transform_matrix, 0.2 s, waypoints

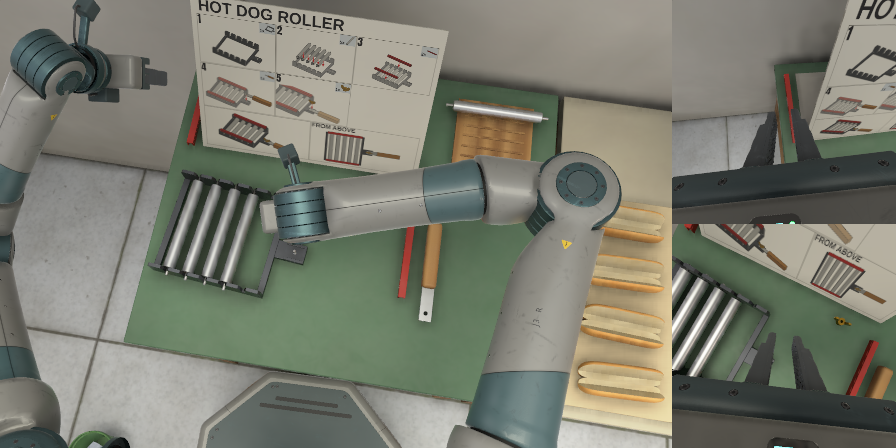R 520 6 942, 31 7 -95, 25 -97 1, 26. L 706 301 1014, 47 -16 -87, -2 -99 17, 23. Base. Camera 208 -88 1911, 29 4 -96, 13 -99 -1
right matrix: 0.917 0.246 0.314 0.520 0.236 -0.969 0.069 0.006 0.322 0.011 -0.947 0.942; gripper: 0.026
left matrix: 0.882 -0.023 0.470 0.706 0.060 -0.985 -0.161 0.301 0.467 0.170 -0.868 1.014; gripper: 0.023
base: 0.000 0.000 0.000

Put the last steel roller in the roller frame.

right matrix: 0.772 0.574 0.275 0.570 0.550 -0.819 0.164 -0.105 0.319 0.025 -0.947 0.952; gripper: 0.033
left matrix: 0.883 -0.024 0.469 0.706 0.058 -0.985 -0.161 0.301 0.466 0.169 -0.868 1.014
base: -0.001 0.000 0.000
